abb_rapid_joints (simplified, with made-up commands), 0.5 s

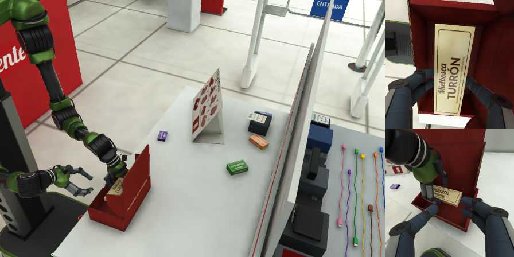R joints 5 -10 119 68 -93 49, 499 -84 208, 66 48 -58, 52 -85 -11, 43, tips 0 -31 145, 12 30 147, -12 29 147. L joints -26 15 93 -17 -73 -152, 572 18 117, -2 -1 -100, 100 3 -2, 50, tips 0 34 145, 12 -33 147, -12 -33 147. Torso joints 686. Base. Camera 1170 -736 1261, -26 72 -65, 92 38 6
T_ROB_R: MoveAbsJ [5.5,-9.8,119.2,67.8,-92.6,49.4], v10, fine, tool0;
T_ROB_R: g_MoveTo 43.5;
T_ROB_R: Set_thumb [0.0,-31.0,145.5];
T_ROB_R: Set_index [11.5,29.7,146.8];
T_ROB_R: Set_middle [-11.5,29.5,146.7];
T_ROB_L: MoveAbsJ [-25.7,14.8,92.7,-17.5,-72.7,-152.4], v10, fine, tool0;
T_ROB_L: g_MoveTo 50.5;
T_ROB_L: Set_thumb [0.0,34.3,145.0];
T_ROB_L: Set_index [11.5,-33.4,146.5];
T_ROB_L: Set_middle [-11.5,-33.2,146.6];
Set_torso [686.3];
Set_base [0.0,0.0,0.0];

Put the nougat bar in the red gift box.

T_ROB_R: g_MoveTo 43.6;
T_ROB_R: Set_thumb [0.0,-30.6,145.1];
T_ROB_R: Set_index [11.5,29.6,146.9];
T_ROB_R: Set_middle [-11.5,29.8,146.7];
T_ROB_L: MoveAbsJ [-26.0,14.1,77.8,-20.3,-58.1,-146.0], v200, fine, tool0;
T_ROB_L: g_MoveTo 35.1;
T_ROB_L: Set_thumb [0.0,17.7,141.4];
T_ROB_L: Set_index [11.5,-18.9,143.5];
T_ROB_L: Set_middle [-11.5,-19.2,143.6];
Set_base [-0.1,0.0,0.0];
